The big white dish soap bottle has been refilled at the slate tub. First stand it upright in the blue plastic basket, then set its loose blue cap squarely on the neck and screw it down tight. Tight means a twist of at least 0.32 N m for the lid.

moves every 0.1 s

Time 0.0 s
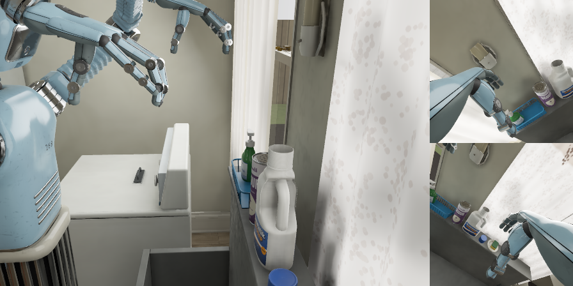C520 R461530383500600500600500506108t516523626i525655627m507655627r489656622l472656603e381521330 L491519474500600500400500494108t516477626i525345627m507345627r489344622l472344603e426513530

hold
hold
Re495497502
Re491494504
R502502500t500505500i500495500m500495500r500495500l500497502 L501501498t500493501i500510500m500509500r500509500l500505503
R509510499501500499500 L504504492499501498500t500491502i500512500m500511500r500511500l500509503
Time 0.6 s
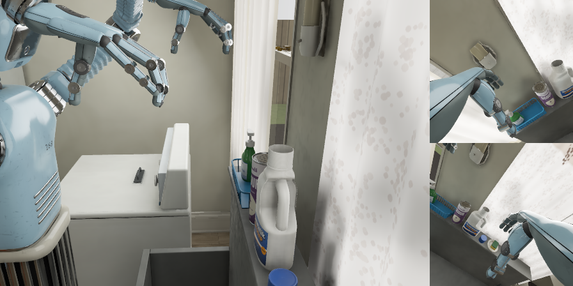C520 R461531383500600500600500506108t516524626i525654627m507654627r489655622l472655604e378520330 L491519473500600500400500494108t516476627i525347627m507347627r489346623l472346604e427513530

R518519496503500498500t500505500i500495500m500495500r500495500l500497502 L509507484498502497500t500490500i500505500m500505500r500505500l500507502
R527529494504500497500t500504501i500495500m500495500r500495500l500496501 L514510476497502497500t500495501i500503500m500504500r500504500
R534535493504500496500t500504502i500499500m500499500 L517513470497503496500t500497500i500501500m500501500r500502500
R536537493505500496500t500503501i500498501m500499501 L517514467497503495500t500497502i500505501m500502500
R536538494505501496500t500501500i500498500m500498500e531546485 L517515467496503494500t500501500i500501500m500501500
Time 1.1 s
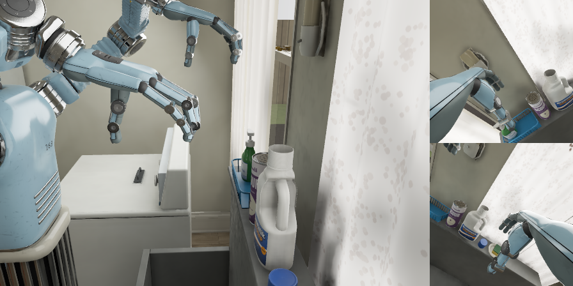C520 R477547380505600507600495506101t516531628i525648628m506648627r489647622l472649606e390535323 L499525460507600495400507498095t516467629i525356628m506355627r489355622l472353606e433516525

R536539494505501495500t500500501i500498500e525543490 L518515467495504494500t500499498
R537539494505500495500t500504501i500499500m500499500e517536494 L519515467496504494500t500498500i500502500m500502500
R536539493505500496500t500501501e514533496 L518515467496503494500t500500499i500499500m500501500
R536538493505501495500 L518515466495503494500t500499499i500499500
R536539492504501495500m500499500 L519516466496503494500
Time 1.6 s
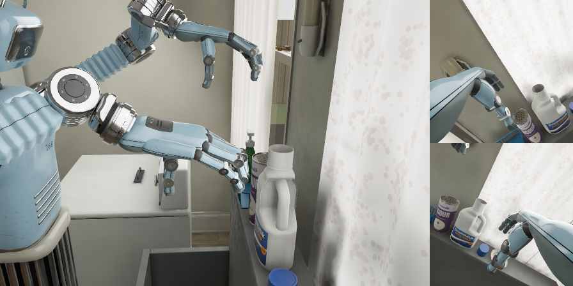C520 R497568377513598517599486504098t516532629i525646628m506647628r489647622l472649606e401555320 L510533440517598486402518504093t516466628i525357628m506357627r489355622l472353606e441522516

R537539493504501495500 L519516466496504494500
R537539492505501495500 L519517468496504494500
R536539493505500496500 L520519471496503495500
R535540495504501496500 L519520474496502495500
R533539498503501496500 L519522479497502496500
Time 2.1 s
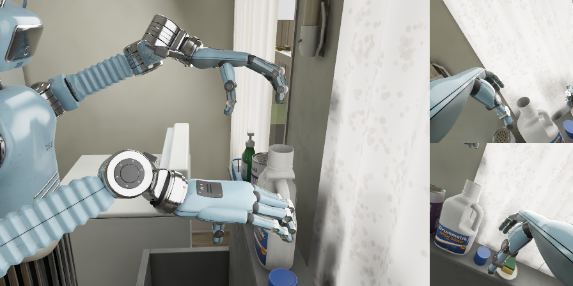C520 R518590374520595525598479502098t516532629i525646628m506646628r489647622l472649606e410575323 L522543422526594479404528508092t516466627i525356628m506357627r489355622l472353606e448530505

R530538501502501497500 L519522484498501497500
R526533504502501498500 L517521488
R519526505 L513517492499500499500
R512517503e508516510 L508512496
R505507501 L503506500
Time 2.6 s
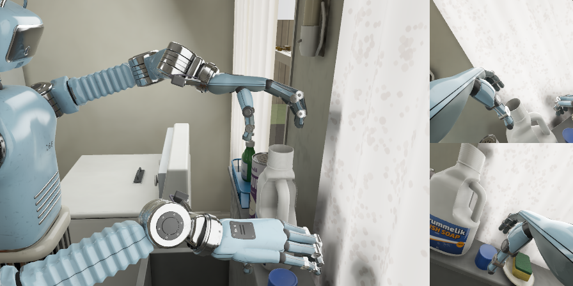C520 R531607376522593528597476502098t516532629i525646628m506646628r489647622l472649606e417588330 L530554416528593477405530509092t516466627i525356628m506357627r489355622l472353606e452536499

L500501501
hold
hold
hold
R502509504t500501499i500497500m500497500r500496500l500497500 L503508497t500498500i500503500m500504500r500504500l500503500
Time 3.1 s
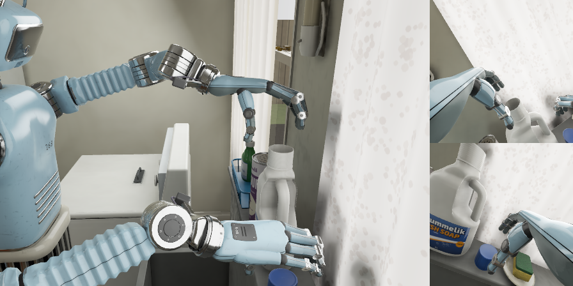C520 R531607376523593528597476501098t516532629i525646628m506646627r489647622l472649606e417589330 L531554416528593477405531509092t516466627i525356628m506357627r489355622l472353606e452537499

R505518509t500505498i500496500m500495500r500495500l500495500 L507517493500501499500t500497500i500505500m500505500r500505500l500505500
R506523510i500496500r500495500l500495500 L508524492m500505500r500505500
R506524508t500505499i500496500m500495500r500495500l500495500 L508524493t500495500i500505500m500505500r500505500l500504500
R503521505499500499500i500496500m500495500r500495500l500495500 L504522496t500495501i500505500m500505500r500505500l500505500
R500516502t500505501i500496500m500495500r500495500l500495500 L500517499t500495500i500505500m500505500r500505500
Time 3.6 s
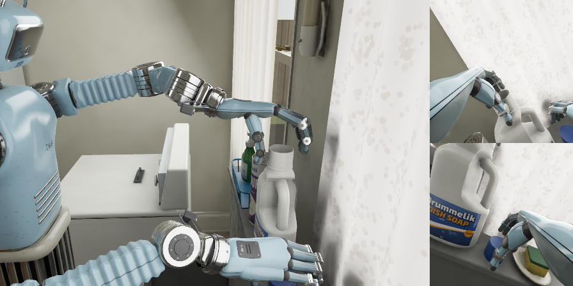C520 R534619380523593527597476501085t516537627i525639628m506638627r489638622l472640606e419596334 L535567412529593476406531509078t516459628i525365627m506365627r489364622l472361607e454543496

R499509501i500496500m500495500r500495500l500496500 L499510500t500495500i500505500m500505500r500505500l500504500
Rt500504500i500496500m500495500r500495500l500495500 L499503500t500495500i500505500m500505500r500505500l500504500
Rt500503500i500496500m500495500r500495500l500496500 Lt500495500i500505500m500505500r500505500l500504500
R500500500t500504500i500496500m500495500r500495500l500496500 Lt499495500i500505500m500505500r500505500l500504499
Rt500505500i500496500m500495500r500495500l500496500 Lt499495500i500505500m500505500r500505500l500504499
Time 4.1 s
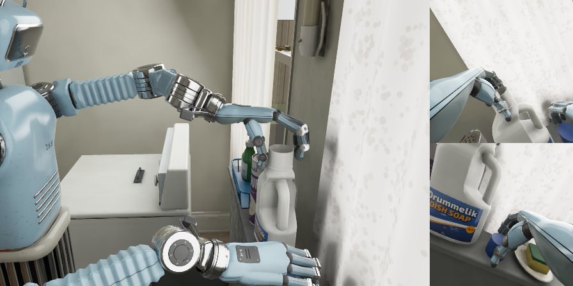C520 R534621380523593527597475501072t516543628i525633628m506630627r489631622l472633607e419597335 L534568412528593476406531509061t516450628i525372627m506373627r489372622l472368606e454544496

R499500501t500505500i500496500m500495500r500495500l500496500 Lt500495500i500505500m500505500r500505500l500504500
Rt500505500i500495500m500495500r500495500l500496500 Lt500495500i500505500m500505500r500505500l500505500
Rt500505500i500495500m500495500r500495500l500496500 Lt500501500i500505500m500505500r500505500l500505500
R500500500t499500500i500495500m501500500r500495500l500496500 Li500501500m501500500r500505500l500505500
Ri500495500m500501500r500495500l500496500 Lt500494500i500503500m500501500r500504500l500505500
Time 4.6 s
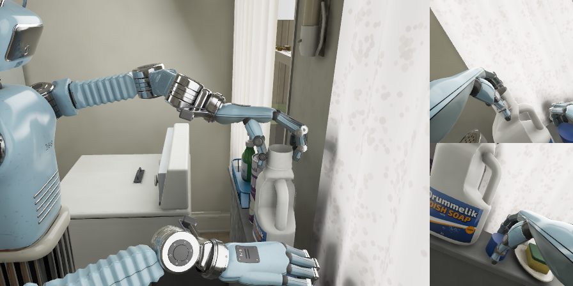C520 R533621380523593527597475501062t516548628i525627628m507627628r489623622l472626606e419597335 L534568412529593476406531509056t516450628i525378627m507378627r489380622l472376606e454544496

Rt500506501i500497500m500498500r500498500l500498500 Lt501485500i499506500m500502500l500504500
Rt501514500i500494500m500495499 Lt501480499i499510499m500506499
Rt501519500i499490500m500493499 Li499511499
Rm500493499 Lt500485499i499513499m500509499r500502500l500502500
Rt500514499i499487499m500491499r500499500l500499500
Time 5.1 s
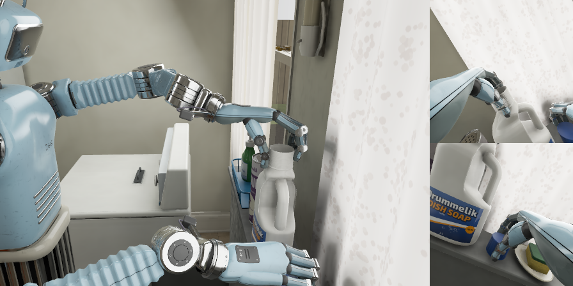C520 R533621380523593527597475501055t516556629i525627628m506627627r489621622l472625606e419597335 L534568412528593476405531509049t516443628i525377628m506377627r489382622l472380606e454544496

Ri499486499m500490499
L500499500
L497493500
L491486501
L477482501
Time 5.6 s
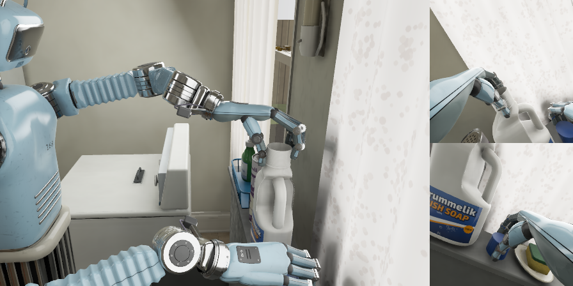C520 R534621380523593527597475501055t516555628i525627628m506627627r489620622l472624606e419597335 L532566412528593476405531509049t515443628i525378628m506378628r489383622l472380606e454543497

R498498501 L463482502
R496490500 L454482504
R494480499 L451481508
R487469499 L456482521
R479462501 L466485535e489494535
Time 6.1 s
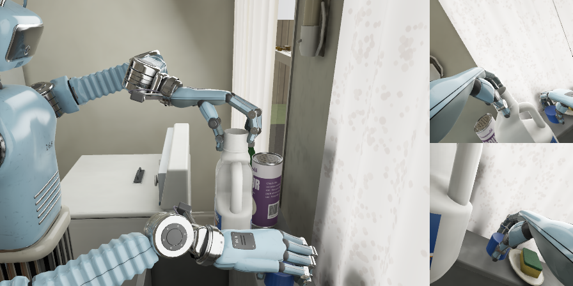C520 R530611379524593527597475501055t516555628i525627628m506627627r489620622l472624606e418593332 L509560418529593476406532509048t515443628i525378628m506378628r489383622l472380606e451537507

R473459504 L479485546e486498542
R471459508500499500500 L490487553e481497546
R472460514500496501500 L495487554e476496548
R474462519500494501500t502513499 L496487553
R478464527501491500500e504483498 L495487552
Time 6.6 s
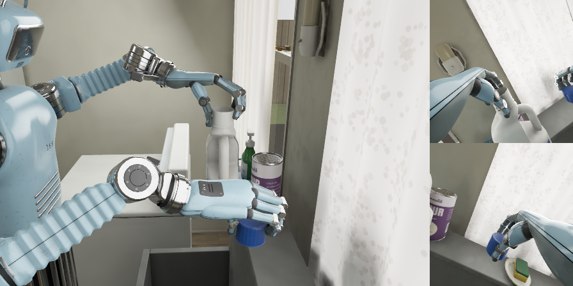C520 R516590386522593529597475507055t516555628i525627628m506627627r489620622l472624606e413581325 L504555446529593476406532509048t515443628i525378628m506378628r489383622l472380606e439537532

R483467535501488500500e511487502 L495488551t503485498
R487471540500485500500e517490506 L498489551
R490473542500484500500 L504489550
R492475543500485501500 L514490545500499500500
R492475543500485501500 L523492538
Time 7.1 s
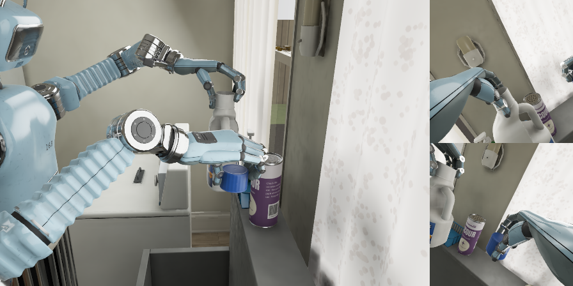C520 R509574410512594533591476534055t517555628i525627628m506627627r489620622l472624606e423575329 L508551472528593477405531509049t516443628i525378628m506378628r489383622l472380606e422538550

R492475543501484500500 L532494528
R493475541501485500500 L537496519
R493476539501486500500 L536496510
R492478537501486500500 L533496504
R492482529501489499500 L525496502
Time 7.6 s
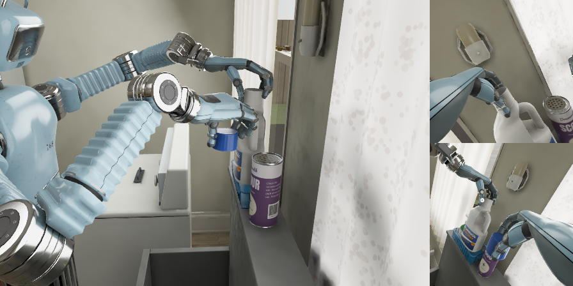C520 R506562432502593536578476557055t517555628i525627628m506627627r489620622l472624606e438570341 L528551481528593477405531509049t516443628i525377628m506378628r489383622l472380606e426541548

R494487520501493499500 L516496501
R496493510 L507496500
R497497502
R497499499500500500500
hold
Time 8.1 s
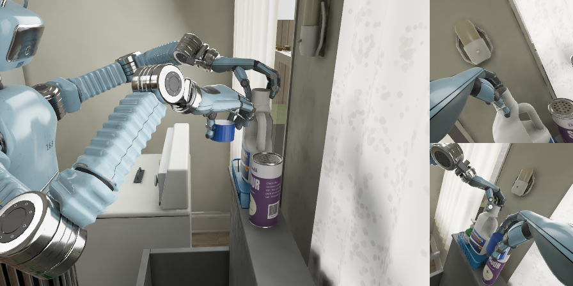C520 R504559436501593536576476561055t517555628i525627628m506627627r489620622l472624606e442569344 L532551481529593477405531509049t516443628i525377628m506378628r489383622l472380606e429542546

hold
hold
L497495500
R497499499 L496494499
hold
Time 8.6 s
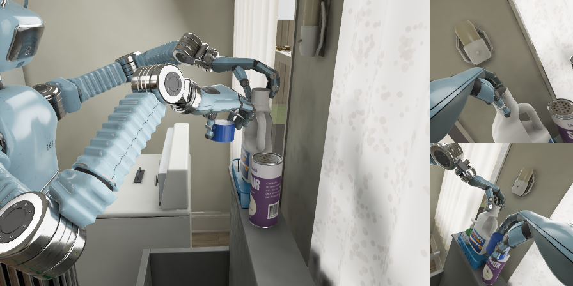C520 R504560436501593536576476561055t517555628i525627628m506627627r489620622l472624606e441569344 L531551481529593477405531509049t516443628i525377628m506378628r489383622l472380606e429542546

hold
L497496500
hold
L497499500
L495506500500500499500
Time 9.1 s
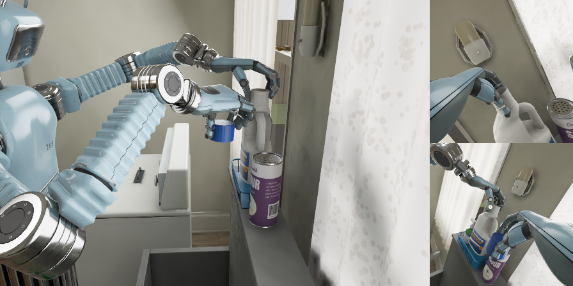C520 R504560436501593536576476561055t517555628i525627628m506627627r489620622l472624606e441569344 L531552481529593476406532509049t516443628i525377628m506378628r489383622l472380606e429542546

L495513501500500498500
L497517500
L498518498
L499517498
L498514498e499505502
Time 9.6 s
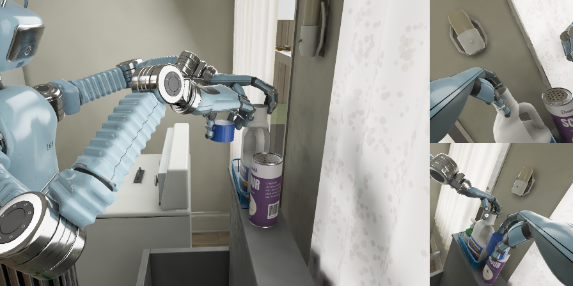C520 R504560436501593536576476561055t517555628i525627628m506627627r489620622l472624606e441569344 L531564481530592476406533509049t516443628i525377628m506378628r489383622l472380606e428547548

R498499500 L498510499e499505502
L498505500e500504501
L498500500e499500501
Le499497500
hold
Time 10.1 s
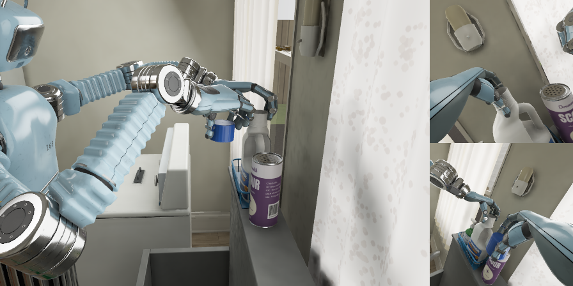C520 R504560436501593536576476561055t517555628i525627628m506627627r489620622l472624606e441569344 L531567480530592476406533509049t516443628i525377628m506378628r489383622l472380606e428549548

hold
Le498492500
Le497484499
Le495476498
Le493471497
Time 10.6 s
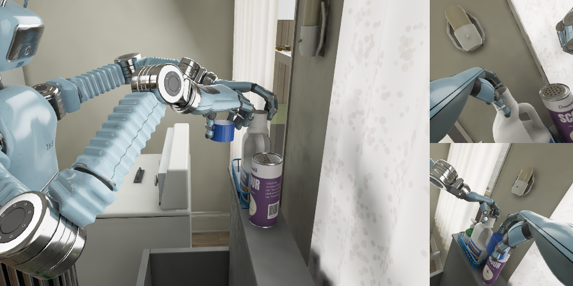C520 R504559436501593536576476561055t517555628i525627628m506627627r489620622l472624606e441569344 L531567480530592476406533509049t516443628i525377628m506378628r489383622l472380606e427543548

Le494472495
Lt500486499m500508498e495475494
Le495475493
Le495474491
Le496476490
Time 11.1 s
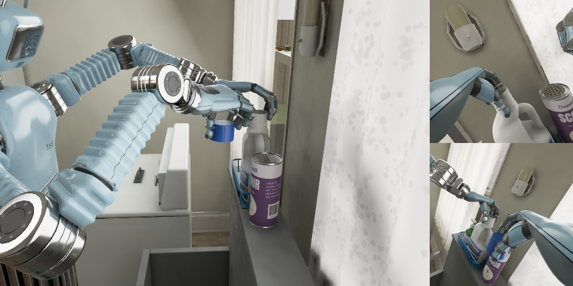C520 R504560436501593536576476561055t517555628i525627628m506627627r489620622l472624606e441569344 L531567480530592476406533509049t515443628i525378628m506378628r489383622l472380606e424529544

Le496477489
Le496477488
Le497478487
L498499500t501491500i499509499m500506499e497482489
L498501500t500498500i500502500m500501500e499491494
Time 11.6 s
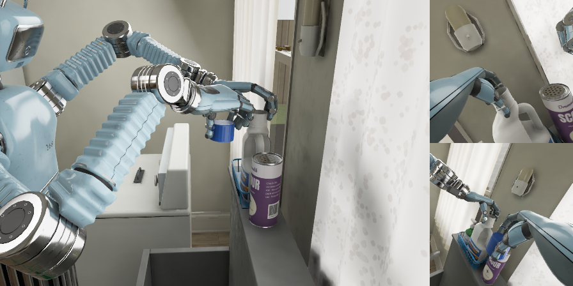C520 R504559436501593536576476561055t517555628i525627628m506627627r489620622l472624606e441569344 L531567480530592476406533509049t515443628i525378628m506378628r489383622l472380606e423518538

R498499499 L498502500t500502500i500498500m500498500r500498500l500498500e500498499
R499499500 Lt500503500i500496500m500496500r500496500l500496500e500500500
L499498501t500507500i500494500m500494500r500491500l500491500
L498489500500500500500t501518499i500484499m500486500r500480501l500479500
L497479502i500486499m500486499r500482500
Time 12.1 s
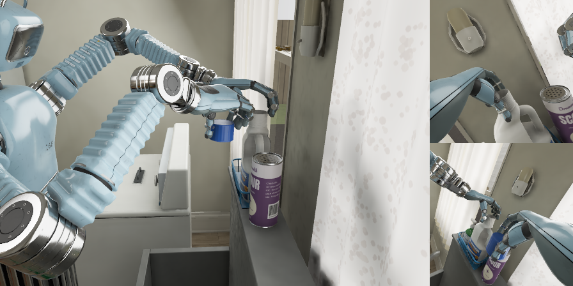C520 R504559436501593536576476561055t517555628i525627628m506627627r489620622l472624606e441569344 L530564480530592476406533509074t516456628i525364628m506366629r489367623l472363607e422516537

L494472508500502500500t501510499i500492499m500491499e484478494
L493473514500504500500e480475493
L494483517500504500500i500501500
L495495517500504500500
Ri498486499 L497499517500504500500
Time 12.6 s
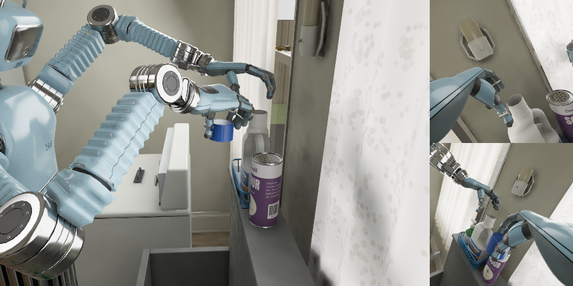C520 R504559436501593536576476561055t517555628i525627628m506627627r489620622l472624606e441569344 L527555488529592474407533516084t516462627i525361627m506360627r489361622l472358606e414507536

L497499517500504500500
L496497517500504500500
L495497518500504500500e493498503
L494500521501505501500e493507513
L494502528501506501500e493511516
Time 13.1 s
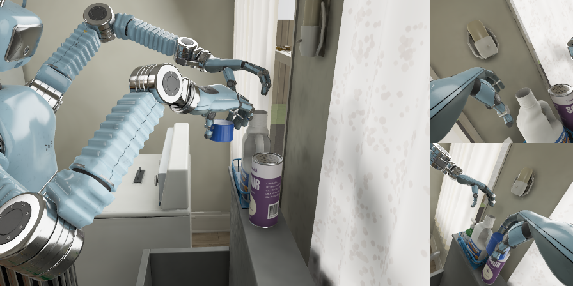C520 R504559435501593536576476561055t517555628i525627628m506627627r489620622l472624606e441569344 L525554499526592472409533524084t516462627i525361627m506360627r489361622l472358606e409506538

L494502530500506501500e494511514
R501498504 L494500532500507501500e495512514
R505496509500498499500 L492499540500510501500e496516516
R511493518501497499500 L490499547500512500500e499518515
R517490529501496499500 L490500550500512500500e504520513
